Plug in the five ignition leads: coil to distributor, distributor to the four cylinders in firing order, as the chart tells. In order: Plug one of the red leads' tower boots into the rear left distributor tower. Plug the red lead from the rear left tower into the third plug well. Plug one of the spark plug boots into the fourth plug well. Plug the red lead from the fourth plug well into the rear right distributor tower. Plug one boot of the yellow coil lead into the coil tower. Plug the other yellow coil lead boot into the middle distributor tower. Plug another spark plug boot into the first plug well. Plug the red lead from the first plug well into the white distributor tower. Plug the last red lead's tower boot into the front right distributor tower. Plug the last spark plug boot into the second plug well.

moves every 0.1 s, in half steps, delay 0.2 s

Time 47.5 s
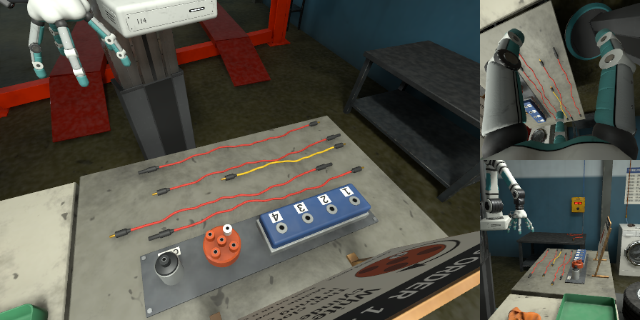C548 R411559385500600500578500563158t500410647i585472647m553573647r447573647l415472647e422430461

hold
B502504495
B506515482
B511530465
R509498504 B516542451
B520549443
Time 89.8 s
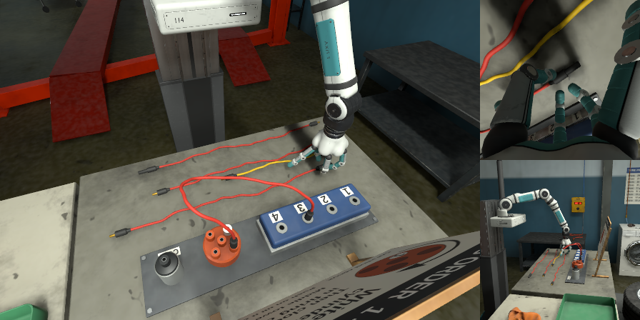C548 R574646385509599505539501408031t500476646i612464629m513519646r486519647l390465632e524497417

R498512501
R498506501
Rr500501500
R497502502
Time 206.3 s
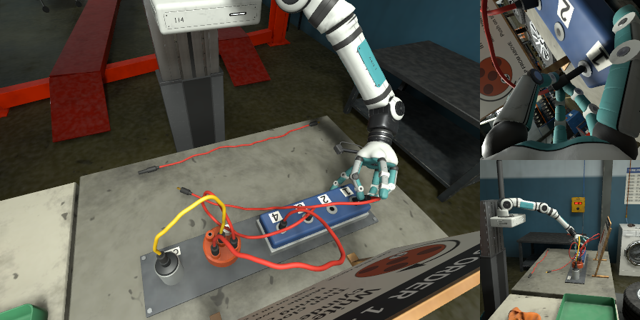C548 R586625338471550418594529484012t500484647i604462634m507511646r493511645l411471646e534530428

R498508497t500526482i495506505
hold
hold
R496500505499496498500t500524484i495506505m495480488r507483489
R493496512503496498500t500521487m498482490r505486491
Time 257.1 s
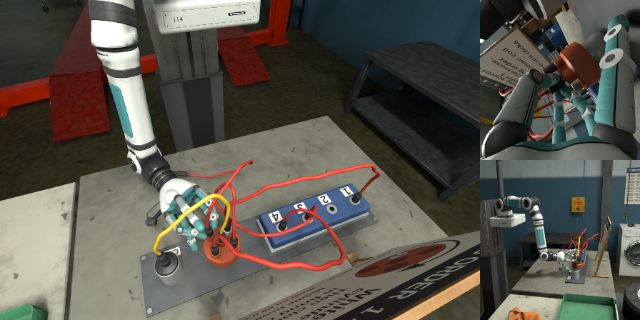C548 R483625314570522432569501572013t500485646i600467640m500512643r488511646l411471645e443513384

Rm500501500r499500500
Rt500500499r500500499
R499496503m501501499r500500499
R494494506t500496499m503504499r498503499
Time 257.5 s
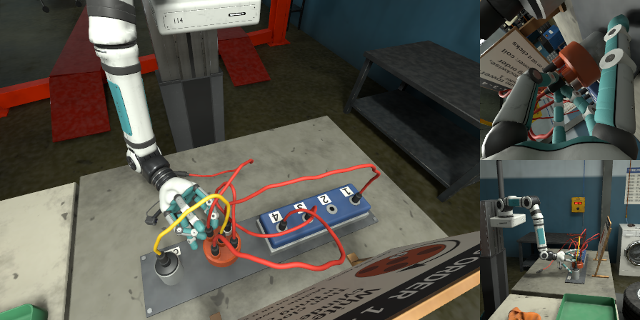C548 R483625314570524433569500572017t500483646i600467640m501513644r486513646l411471645e443511384

R490494511t500496500m503503500
R492496510
Ri505499496m504502502r500501501l491497495
Rt500499501i507498495m506502503r501501501l487496492
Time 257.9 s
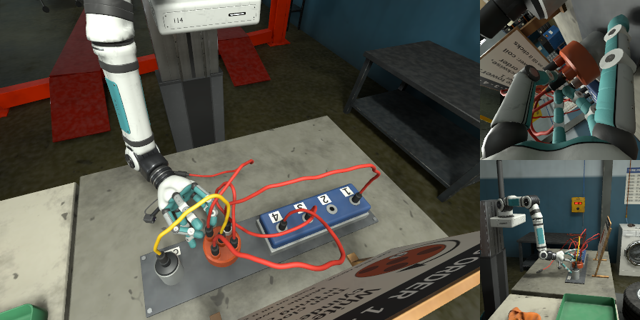C548 R482624315570525433569500572023t500479646i600467640m504516643r485516645l411471645e442510384

Ri508498494m507502503r502501501l483495489
Ri508497493r501501501l486496491
Rt500499500i506498495m504501501r501501500l492498495
Ri507498493l495498496
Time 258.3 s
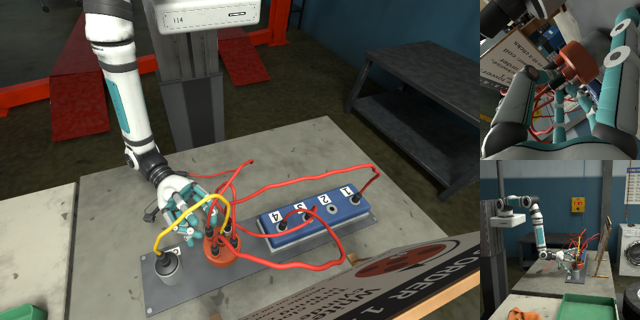C548 R482624315570525433569500572027t500478647i607465635m510517646r486517646l396466636e442510384

Ri505498495
R498498501501500502500i506498495
R502496499510500508500
R505494497520500516500i506499495
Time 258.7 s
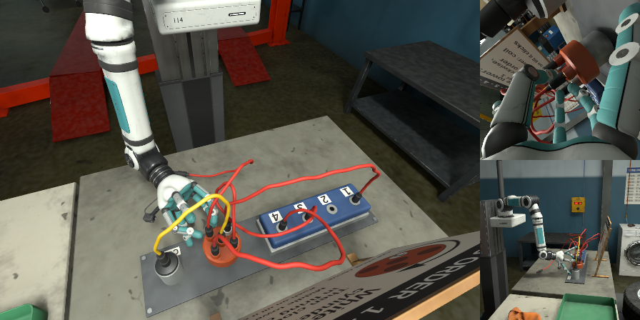C548 R482624315570525433569500572029t500477646i608464633m513518647r487518646l389464631e442510384

R507492496522498519500i503500497
R507490496522498519500l499500499
R507490496523500521500i499500500
R507490496523500521500
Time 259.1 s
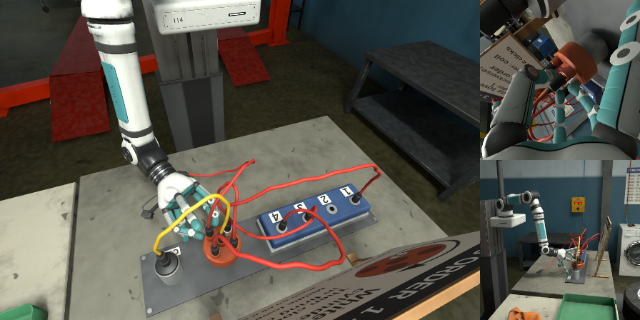C548 R483623314567541438569498573029t500477646i613463629m513518647r487518646l388464630e444502385

R507490496523498521500
R506490494520498520500
R502492496512500511500i500500501
hold
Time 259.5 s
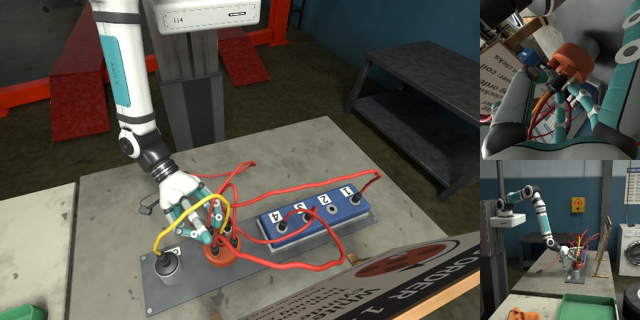C548 R484622313559561447569497573029t500477646i612463629m513518647r487518646l388463630e449492387

R499498503i500500501
hold
hold
Ri501500499
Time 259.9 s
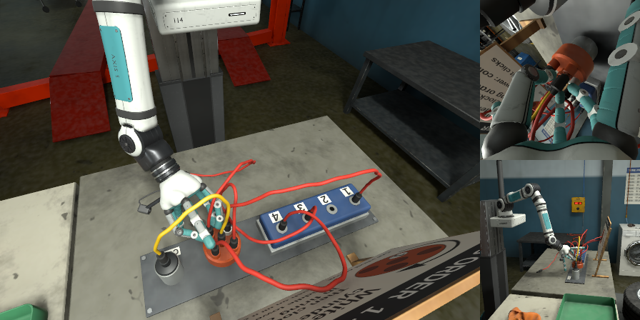C548 R484622313557565449569496572029t500477646i612463630m513518647r487518646l388463630e451489388

hold
Rt500502500m499499500r501499500
Rt500505500m497496500r503497500
hold
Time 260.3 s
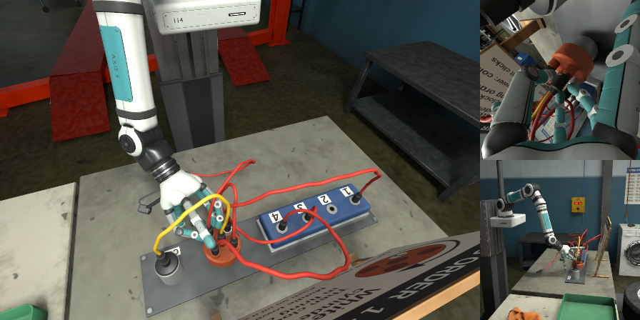C548 R484622313557565449569496572029t500477646i611464631m513518647r487518646l388463630e451489388

Rt500505500m497496500r503496500
Rt500505500m497496500r502496500
Rt500505500m497496500r502496500
Rt500500499m500499500r503496500
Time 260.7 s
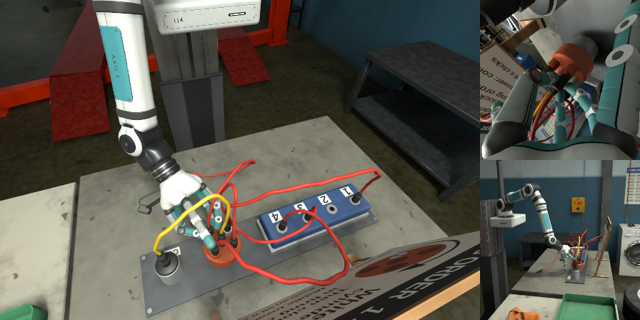C548 R484622313557565449569496572019t500483647i611464631m510514647r490515647l388463630e451489388

Rt500511494i501500499m494491494r506492495l502501502
Rt500521487i498501502m489484488r511485489l505502505
Rt500528482i495502504m485479484r514480484l506502505
Ri493502505l506502505
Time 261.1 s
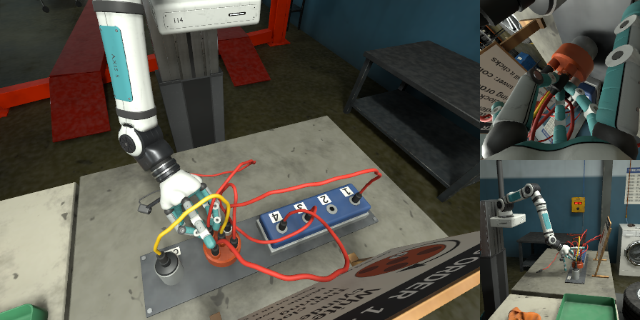C548 R484622313557565449569496572014t500485646i610464632m509513647r492512647l388464630e451489388

Ri494502505l506502505
Rt500521487i494502504m489483489r510485489l506502505
Rt500519489i494502504m490485490r509486490l506502505
Ri494502504
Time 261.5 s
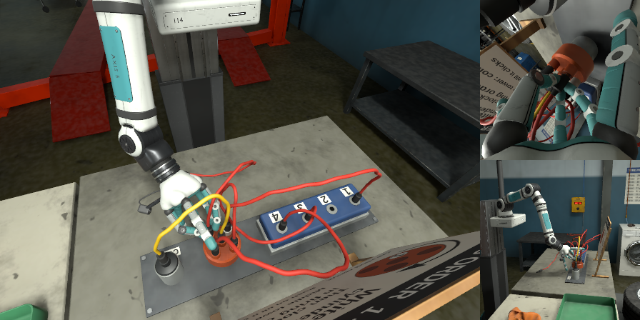C548 R484622313557565449569496572013t500486646i604467637m508513646r493512646l395466636e451489388

Rt500519488i494502504
hold
hold
hold
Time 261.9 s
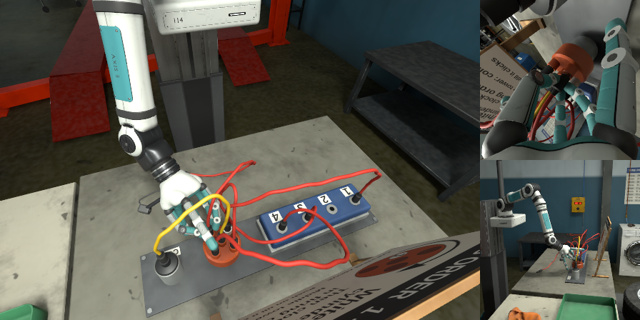C548 R484622313557565449569496572013t500486647i595469643m508513647r492512646l400468640e451489388

hold
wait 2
R502506503498500504500
R503514505497500507500
R503520505499500506500t500520487m490484489r510485489
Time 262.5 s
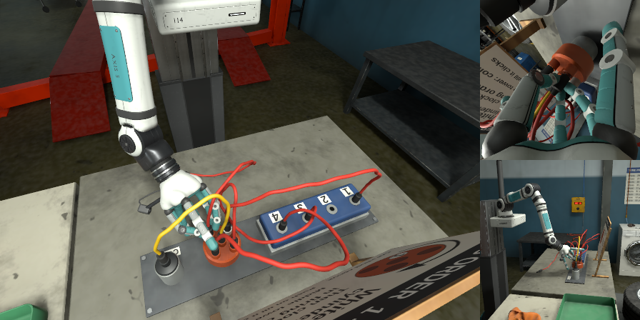C548 R484622313557565449569497572013t500486647i594470644m508513647r492512646l400468640e451489388

R502526503t500522485m489482487r512483487
R502524503t500524483m488480485r514482485
Rt500525482m488479485r514481485
hold
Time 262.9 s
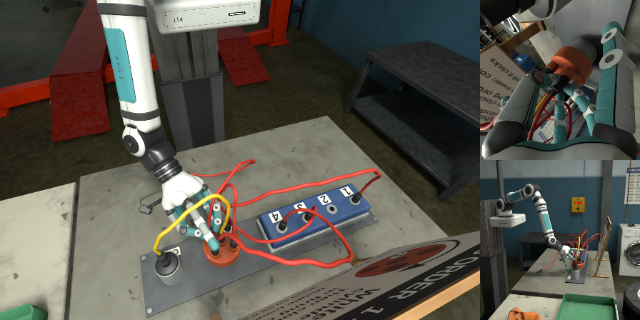C548 R484623313555565448569500572013t500486646i594470644m506513646r491512646l400468640e452490387

hold
hold
R499508503t500525483
R499500503t500520486i503499498m492483488r512485488l499499499
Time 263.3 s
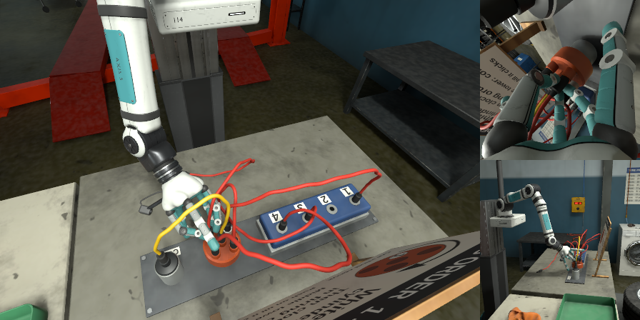C548 R484624313555565447569500572012t500486646i594470644m505513646r490511646l400468640e452490387

R499500503t500507494i509497494m499493495r505495495l494498496
R499500503t500493500i513495491m506503500r497505500l490497492
Rt500490501i511496492m508506501r495507501l492498494
R495498503t500490502i509497493m508506502r495508501l494498495
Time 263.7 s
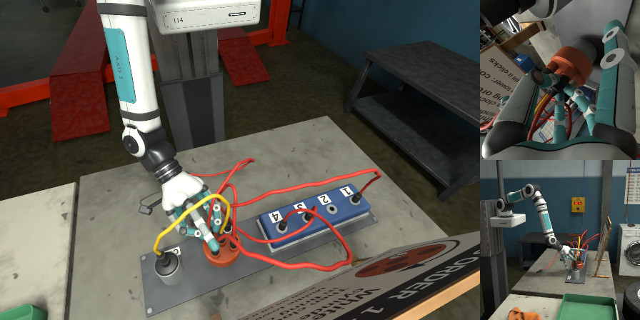C548 R484623313555566448569500572013t500486646i597469642m506513646r491512646l399467639e452489388

R488484510t500495501r497505501l494498494
R479472523t500499500i504499496m501502500r499502500l495499495
R466462540505500504500t500501500i504499497l496499496
R456458554510500508500m499500500l498500498
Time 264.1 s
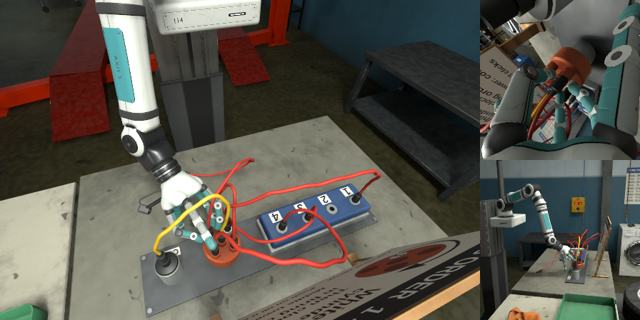C548 R483623314555566448569500572032t500475647i609464633m514519647r486519647l391464632e451488388

R453462563513498513500
R454470570516498518500l498499498
R458474565515500516500l498499498
R464478556510500512500
